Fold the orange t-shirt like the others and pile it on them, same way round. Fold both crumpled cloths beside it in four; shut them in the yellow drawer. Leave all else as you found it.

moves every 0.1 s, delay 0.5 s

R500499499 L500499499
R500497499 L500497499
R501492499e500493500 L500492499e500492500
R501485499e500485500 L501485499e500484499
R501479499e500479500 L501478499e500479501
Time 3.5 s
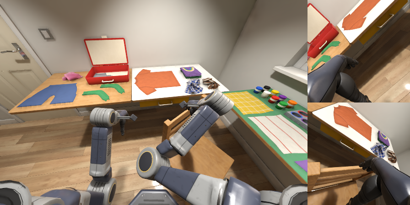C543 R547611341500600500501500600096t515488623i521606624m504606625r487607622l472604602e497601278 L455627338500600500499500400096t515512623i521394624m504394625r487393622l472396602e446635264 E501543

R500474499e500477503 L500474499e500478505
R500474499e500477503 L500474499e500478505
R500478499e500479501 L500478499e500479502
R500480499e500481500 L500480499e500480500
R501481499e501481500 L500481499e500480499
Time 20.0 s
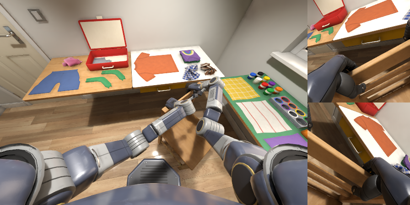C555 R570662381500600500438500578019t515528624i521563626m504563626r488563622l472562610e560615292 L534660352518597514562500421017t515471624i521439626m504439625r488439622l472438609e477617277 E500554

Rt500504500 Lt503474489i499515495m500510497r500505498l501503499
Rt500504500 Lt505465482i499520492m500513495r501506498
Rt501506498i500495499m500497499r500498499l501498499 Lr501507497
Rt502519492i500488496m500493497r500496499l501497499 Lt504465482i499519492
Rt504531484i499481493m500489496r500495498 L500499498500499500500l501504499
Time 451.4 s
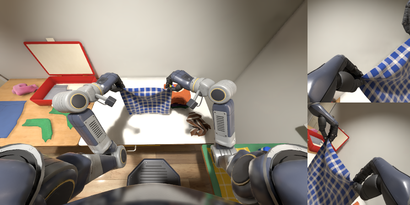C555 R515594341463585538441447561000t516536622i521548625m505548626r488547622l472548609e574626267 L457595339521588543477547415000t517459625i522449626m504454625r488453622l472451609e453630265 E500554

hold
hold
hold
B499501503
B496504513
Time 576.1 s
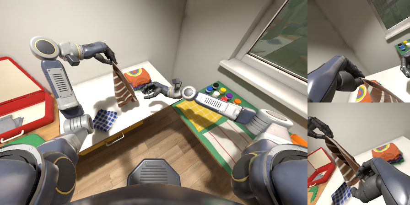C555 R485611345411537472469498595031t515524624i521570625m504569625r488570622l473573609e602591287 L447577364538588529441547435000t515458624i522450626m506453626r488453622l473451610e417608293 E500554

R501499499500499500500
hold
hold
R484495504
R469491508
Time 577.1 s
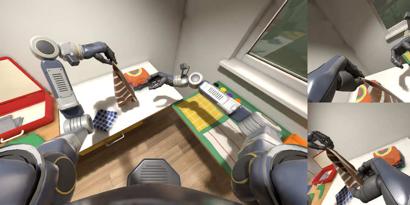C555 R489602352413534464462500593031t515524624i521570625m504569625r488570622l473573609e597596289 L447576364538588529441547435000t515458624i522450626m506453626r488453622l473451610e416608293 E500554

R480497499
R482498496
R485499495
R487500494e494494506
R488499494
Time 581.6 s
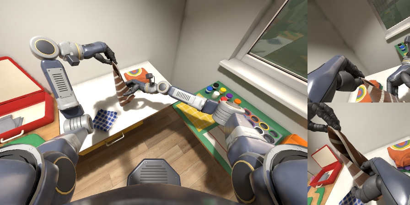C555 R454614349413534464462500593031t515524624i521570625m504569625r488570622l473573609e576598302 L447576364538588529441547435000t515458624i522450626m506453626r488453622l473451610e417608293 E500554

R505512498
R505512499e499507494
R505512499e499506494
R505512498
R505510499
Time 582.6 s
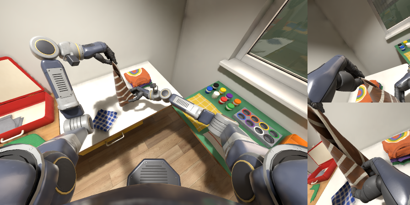C555 R459629349413534465462500593031t515524624i521570625m504569625r488570622l473573609e574609293 L447577364538588529441547435000t515458624i522450626m506453626r488453622l473451610e417608293 E500554

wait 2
R502500500501500499500
R504500501501500498500
R505500501501500497500
R505500501501500497500
R505500502501500497500
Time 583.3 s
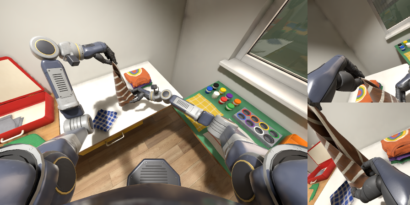C555 R460631350413534465462500593031t515524624i521570625m504569625r488570622l473573609e573611292 L447577364538588529441547435000t515458624i522450626m506453626r488453622l473451610e417608293 E500554

R505500502501500497500
hold
hold
hold
hold
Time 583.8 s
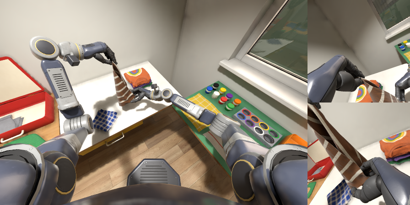C555 R462632351415539465462500593031t515524624i521570625m504569625r488570622l473573609e575609294 L447577364538588529441547435000t515458624i522450626m506453626r488453622l473451610e417608293 E500554

Rt500503500i500497500m500496500r500496500l500496500
Rt500504500i500496500m500495500r500495500l500495500
Ri500496500m500495500r500495500l500495500
Rt500504500i500496500m500495500r500495500l500495500
Rt500503500i500496500m500495500r500495500l500495500
Rt500503500i500496500m500495500r500495500l500495500
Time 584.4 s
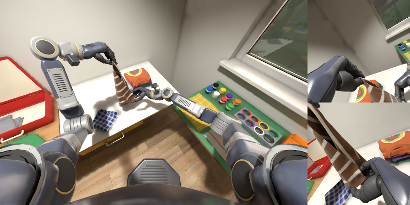C555 R463632351415541465462501593031t515524624i521570625m504569625r488570622l473573609e576607295 L447577364538588529441547435000t515458624i522450626m506453626r488453622l473451610e417608293 E500554

Rt500503500i500496500m500495500r500495500l500495500
Rt500504500i500496500m500495500r500495500l500495500
Ri500496500m500495500r500495500l500495500
Rt500504500i500495500m500494500r500495500l500495500
Rt500504500i500495500m500494499r500495500l500495500
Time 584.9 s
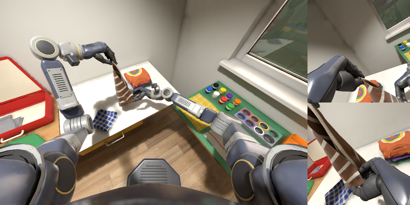C555 R462632351415541465462501593018t515529624i521563625m504561626r488562622l473564609e576607295 L447577364538588529441547435000t515458624i522450626m506453626r488453622l473451610e417608293 E500554

Rt500504500i500495500m500494499r500495500l500495500
Rt500504500i500495500m500495500r500495500l500495500
Rt500504500i500495500m500496500r500495500l500495500
Rt499504500i500495499r500496500l500496500
Rt499505500i500494499
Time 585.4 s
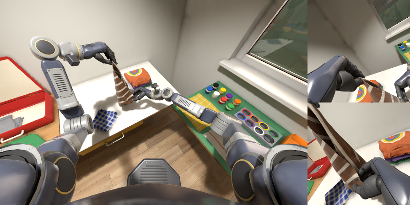C555 R462632351415541465462501593008t515533624i521558625m504554626r488555622l472558609e576607295 L447577364538588529441547435000t515458624i522450626m506453626r488453622l473451610e417608293 E500554

Rt499506500
Ri500497499m500499499
Rt501517494i499491497m500494498
Rt503531486i498484493m501490495
Rt505540477i497477489m501487493
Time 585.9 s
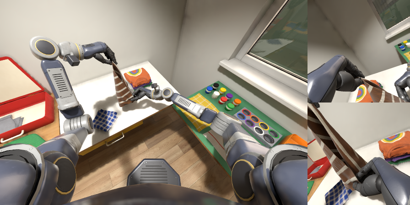C555 R462632351415541465462501593000t515537625i521551626m504548626r488548622l472550609e576607295 L447577364538588529441547435000t515458624i522450626m506453626r488453622l473451610e417608293 E500554

Rt505539478
hold
hold
hold
hold
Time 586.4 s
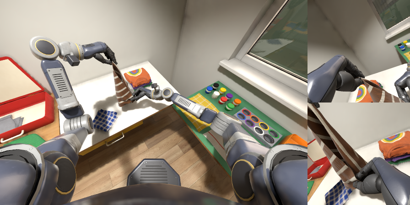C555 R462632351415541465462501593000t516540625i521551626m505548626r488547622l472549609e576607295 L447577364538588529441547435000t515458624i522450626m506453626r488453622l473451610e417608293 E500554

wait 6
R508493495503503497500 L500498496500499500500
R515487491505505493500 L500496494
R519484489506505492500e532454516 L500495493500499500500
R518486489505505492500e526442520 L501496493500498500500
R515489491504504493500e517449516 L500497494
R510490491503502496500e511475504 L499498495500499500500
R508491491502502496500e509506491 L499498496
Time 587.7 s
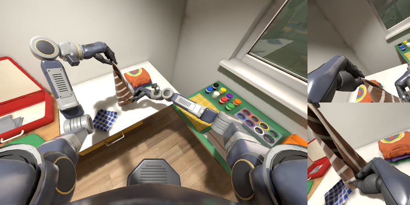C555 R464631351416543467464500593000t516542625i522550626m504547626r488547622l472549609e578606295 L447576364538588529441547435000t515458624i522450626m506453626r488453622l473451610e417608292 E500554

R510489491503503495500e509522483 L500498495500499500500
R513487491504505493500e509523481 L501499493
R515485491505505492500e508515484 L500499493500498500500
R515485491506505492500e507508488 L499499493500498500500
R514486491506505492500e507504492 L499500493500498500500
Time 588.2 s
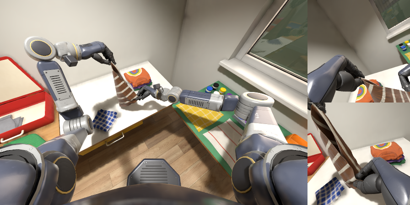C555 R472625347420556478471495595000t516542625i522551626m504547626r488547622l472549609e591582301 L447575361537588530443547433000t515458624i522450626m506453626r488453622l473451610e416608292 E500554

R514485490505505493500e506500495 L500500494
R514485491505505493500e506498496 L500500494500499500500
R513485491505504492500 L500500493500498500500
R512485491505504492500 L499500493
R511486491506505492500 L499501493500498500500
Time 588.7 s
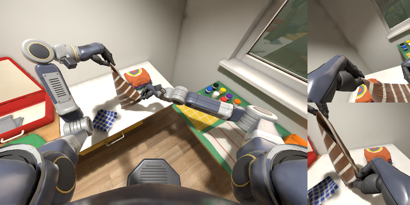C555 R479619343427567490478491597000t516542625i522551626m504547626r488547622l472549609e596593292 L446575359536588531445547431000t515458624i522449626m506453626r488453622l473451610e416610291 E500554

R511488492506505492500 L500502493
R510488492505505492500 L500502493500499500500
R509488492505505492500 L500504493500498500500
R509489492505505492500 L499507493
R508490493505505492500 L499508493500499501500
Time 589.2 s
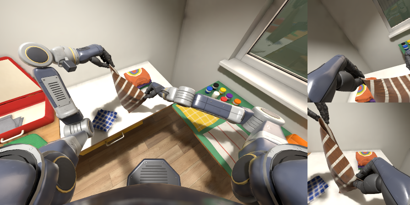C555 R487611339437577503485484598000t516542625i522551626m505546625r488547622l472549609e599591291 L446575356535588532447547430000t515458624i522449626m506453626r488453622l473451610e416611289 E500554

R508490493505504492500 L499509494500498501500
R507491493505504492500e493486512 L500510494500498500500
R506491494505505492500e490485515 L500510493500498500500
R504491494505505492500 L500510493
R503491494506505492500 L499510493500499500500
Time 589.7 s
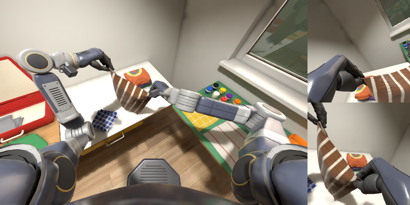C555 R493605335450585517492476597000t516542624i522551626m505546625r488547622l472549609e598587294 L446577353534588533449547428000t515458624i522449626m506453626r488453622l473451610e417614286 E500554

R503491494506505492500 L499510493500498500500
R503492494505505492500 L499511493500498500500
R502492495505505493500 L500512494500498500500
R501492495505505493500 L500512494
R501493495505505492500 L500512493500498500500
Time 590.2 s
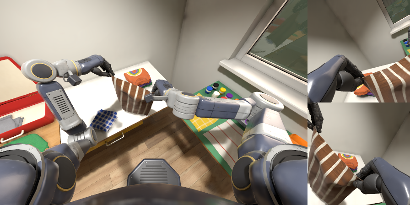C555 R498600333465589529496467594000t516542624i522551626m504547625r488547622l472549609e593580301 L445583350532588535451547426000t516458624i522449626m506453626r488453622l473451610e419619281 E500554

R501493496505505492500 L499513493
R501495497504504494500 L500510495500499500500
hold
hold
L501499499
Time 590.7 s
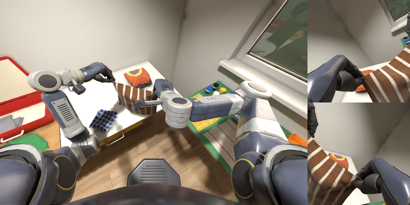C555 R499596331481589541499458591000t516543624i522551626m504547626r488547622l472549609e583575309 L445590347532588535454547425000t516458624i522449626m506453626r488453622l473451610e423624275 E500554

hold
hold
R499500498 L501499499
hold
hold
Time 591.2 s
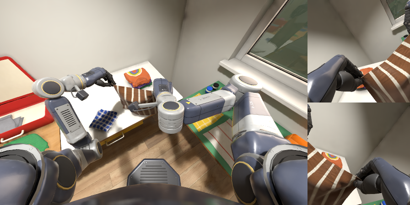C555 R500594330491588547500453588000t516543624i522551626m504547626r488547622l472549609e576571313 L445594345531588536456547424000t516458624i522449626m506453626r488453622l473451610e426626270 E500554

R501500499
hold
hold
hold
hold
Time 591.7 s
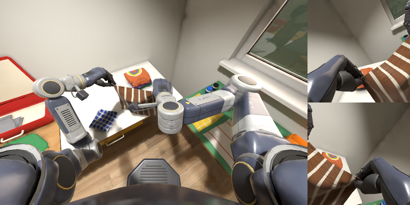C555 R500594330491588547500453588000t516543624i522551626m504547626r488547622l472549609e575571313 L445594345531588536455547424000t516458624i522449626m506453626r488453622l473451610e425626270 E500554

hold
hold
hold
hold
hold
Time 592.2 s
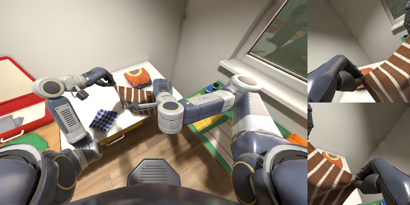C555 R500594330491588546500453588000t516543624i522551626m504547626r488547622l472549609e576572313 L445594345531588536455547424000t516458624i522449626m506453626r488453622l473451610e425626270 E500554

Re497522495
Re496541491
Re493547487
Re490545485
Re488543483
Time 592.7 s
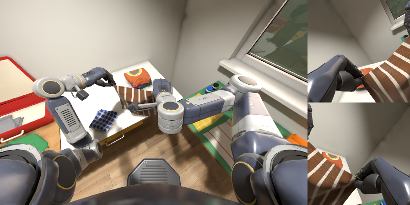C555 R500594330491588547500453588000t516543624i522551626m504547626r488547622l472549609e576572313 L445594345531588536455547424000t516458624i522449626m506453626r488453622l473451610e425626270 E500554

Re486540481
Re484538479
R500499499e483536477
Re482533476
Re481530475
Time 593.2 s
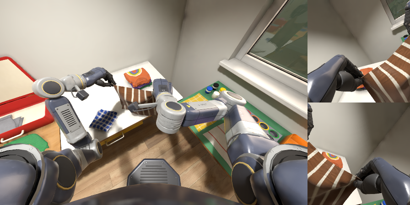C555 R500594330491588546500454589000t516543624i522551626m504547626r488547622l472549609e572590308 L445594345531588536455547424000t516458624i522449626m506453626r488453622l473451610e425626270 E500554

Re479528474
Re479525473
Re479521474
Re479518475
Re483514478
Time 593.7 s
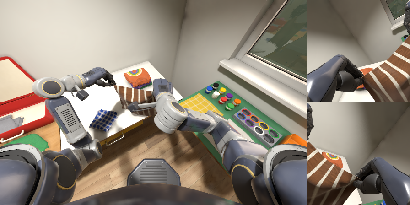C555 R500594330491588546500454589000t516543624i522551626m504547626r488547622l472549609e563611296 L445594345531588536455547424000t516458624i522449626m506453626r488453622l473451610e425626270 E500554

hold
R500500499
L501499499
hold
hold
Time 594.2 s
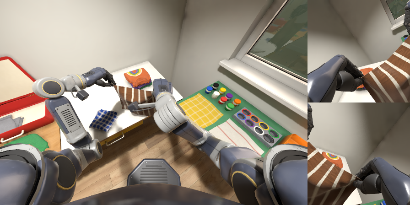C555 R500594330491588546500453589000t516543624i522551626m504547626r488547622l472549609e551623282 L445594345531588536455547424000t516458624i522449626m506453626r488453622l473451610e426626270 E500554

hold
R504505497500503499500 L501505498501496501500
R507511497500506498500 L502511498501493501500
R507512500500505498500 L504512500501495501500
R505510503 L504510503501498501500
R504510506500502499500 L503510506500499501500
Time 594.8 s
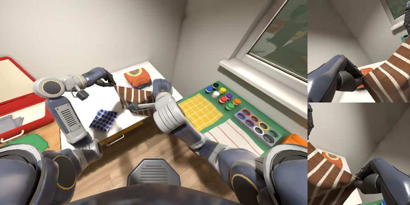C555 R500594330491588547501453588000t516543624i522551626m504547626r488547622l472549609e549625279 L445594345531588536455547424000t516458624i522449626m506453626r488453622l473451610e426626270 E500554

R504510508 L503510509500499501500
R503509509 L503509510501499501500
R504509509500501500500 L504508509501498501500
R504508509 L504508509
R504507510501501500500 L504507509
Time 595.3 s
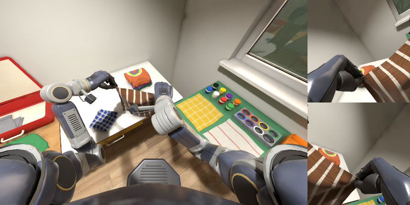C555 R502599331496588547505453588000t516543624i522551626m504547626r488547622l472549609e551627275 L446599346527588539460547422000t516458624i522449626m506454626r488453622l473451610e430629265 E500554

R503508510 L504507510
R503508510500501500500 L503507511
R504507511 L503507511500499500500
R504507511 L504506511
R504507511 L504507511501499500500
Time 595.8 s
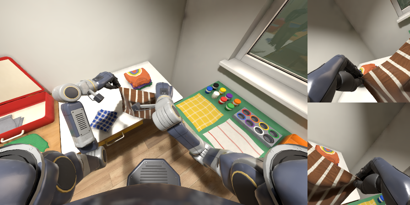C555 R504604336498588547506453588000t516543624i522551626m504547626r488547622l472549609e553629270 L447604352525588540461547421000t516457624i522449626m506454626r488453622l473451610e432630264 E500554

R503507511500501500500 L504507511
R503507511 L504507511
R504507512 L504507512
R504507512 L504507512
R504507512 L504507512
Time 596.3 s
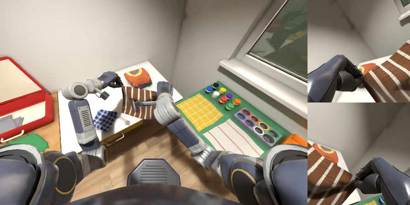C555 R506609343498588547507453588000t516543624i522551626m504547626r488547622l472549609e555630267 L449608358525588540462547420000t516457624i522449626m506454626r488453622l473451610e432630265 E500554

R504508512 L504507512
R505508512 L504507512
R505508512 L504507512
R504507512 L504508512
R504508512 L504508512
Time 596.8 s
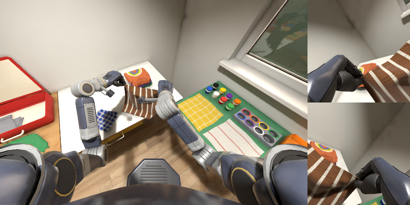C555 R508613350499588547508454588000t516543624i522551626m504547626r488547622l472549609e555630267 L451613365525588541462547420000t516457624i522449626m506454626r488453622l473451610e432630266 E500554

R504508512 L504508512
R503508511501500500500 L504508511
R503509511 L503509511
R504510511501500500500 L503509510501500499500
R504509511502500500500 L504509510
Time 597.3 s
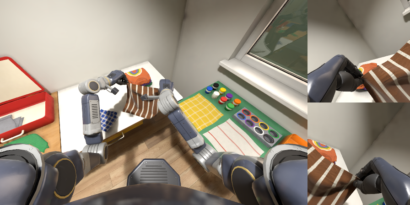C555 R510618357499588547508454588000t516543624i522551626m504547626r488547622l472549609e556630266 L453617372524588541462547420000t516457624i522449626m506454626r488453622l473451610e432629269 E500554

R504510510 L503509511501499500500
R504510510 L503510511501499500500
R503510510501500500500 L503510510501500500500
R503510510 L504510510502500500500
R503511510501500500500 L504510510
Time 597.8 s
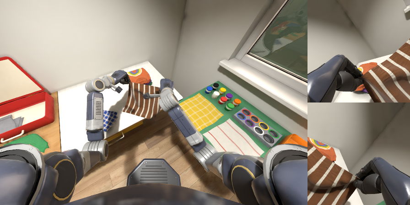C555 R511623364499588548507453588000t516543624i522551626m504547626r488547622l472549609e557630266 L455622379525588541462548421000t516457624i522449626m506454626r488453622l473451610e432628271 E500554

R503510509 L503510509501500499500
R503506505 L501506505
R502501501501501500500
hold
hold
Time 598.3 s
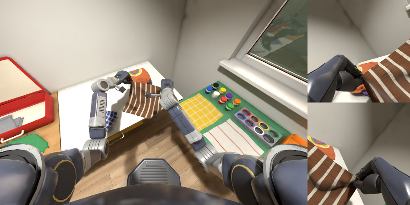C555 R513629370499587549507451587000t516543624i522551626m504547626r488547622l472549609e557630266 L456628386525587543463549421000t516458624i522449626m506454626r488453622l473451610e433627273 E500554

hold
R500500499
hold
R500500498
R499502493501500500500 L500502495501499500500
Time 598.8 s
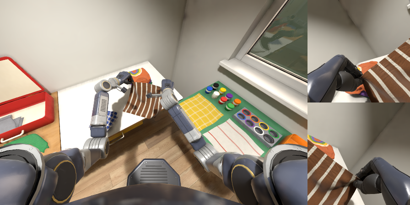C555 R514632373499587550508450586000t516543624i522551626m504547626r488547622l472549609e557630266 L457631388526586543463550422000t516458624i522449626m506454626r488453622l473451610e433626274 E500554

R498504488502500500500 L499504491502499500500
R497505486503501499500 L497506488503499499500
R497507486503501499500 L497506488503499499500
R497508487503501499500 L498507489503499499500
R498507487503501499500 L498508489503499499500
R497507487503501499500 L498508489503499500500
R497508487503501500500 L497507489503499500500
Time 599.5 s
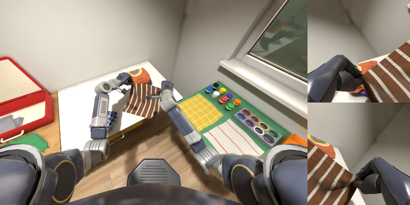C555 R513633370499586551508449586000t516543624i522551626m504547626r488547622l472549609e557631263 L457632387526586545464551422000t516458624i522449626m506454626r488453622l473451610e434628272 E500554

R497509487503501500500 L497508488503500499500
R497509486504501499500 L497509487504500498500
R497509486504500499500 L497509487504499498500
R497510487504500500500 L497509487504499498500
R498510488504501500500 L497510488504500499500
